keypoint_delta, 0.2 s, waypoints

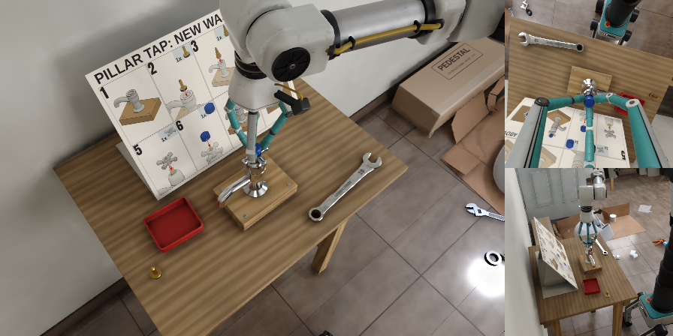R 4 615 433, 0 100 0, -92 0 -39, 17, tips 0 -14 199, 12 9 199, -12 9 199. Base. Camera 1633, 0 85 53, 100 0 0

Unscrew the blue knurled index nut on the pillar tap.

R501499500477500505523500496t500510497i488487494m511491495 B500500500
